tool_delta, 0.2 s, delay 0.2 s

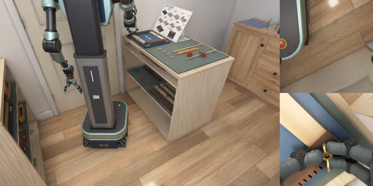R -74 635 1795, 0 100 0, -98 0 20, 4, tips 0 -13 130, 12 7 130, -12 9 131. L -616 991 1268, -6 100 0, -100 -6 3, 126, tips 0 75 145, 12 -74 147, -12 -74 147. Base. Camera 1480, 0 62 78, 100 0 0

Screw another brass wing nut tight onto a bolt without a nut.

R500500501500500603496t500506497i500496498m500494497 L500500500500500500500 B500500500
